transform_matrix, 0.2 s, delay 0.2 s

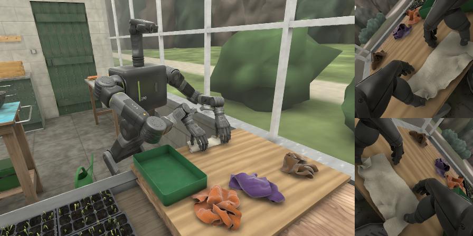R 317 138 795, -1 -1 -100, 100 6 -1, 72, tips 15 3 124, 21 90 126, 4 90 126, -13 91 122, -27 93 108. L 358 291 798, 1 -1 -100, -81 59 -1, 85, tips 15 3 125, 21 -97 126, 4 -97 126, -13 -97 122, -27 -96 106. Base. Camera 983 -700 1379, -66 66 -36, 72 69 -4
right matrix: -0.059 0.998 -0.010 0.317 0.998 0.059 -0.008 0.138 -0.007 -0.010 -1.000 0.795; gripper: 0.072; thumb: 0.015 0.003 0.124; index: 0.021 0.090 0.126; middle: 0.004 0.090 0.126; ring: -0.013 0.091 0.122; little: -0.027 0.093 0.108
left matrix: -0.592 -0.806 0.008 0.358 -0.806 0.592 -0.007 0.291 0.001 -0.011 -1.000 0.798; gripper: 0.085; thumb: 0.015 0.003 0.125; index: 0.021 -0.097 0.126; middle: 0.004 -0.097 0.126; ring: -0.013 -0.097 0.122; little: -0.027 -0.096 0.106
base: 0.000 0.000 0.000

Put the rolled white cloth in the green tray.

right matrix: -0.058 0.998 -0.010 0.317 0.998 0.058 -0.007 0.138 -0.006 -0.010 -1.000 0.790; middle: 0.004 0.090 0.125; little: -0.028 0.092 0.108
left matrix: -0.593 -0.805 0.008 0.359 -0.805 0.593 -0.007 0.291 0.001 -0.010 -1.000 0.792; little: -0.027 -0.098 0.106
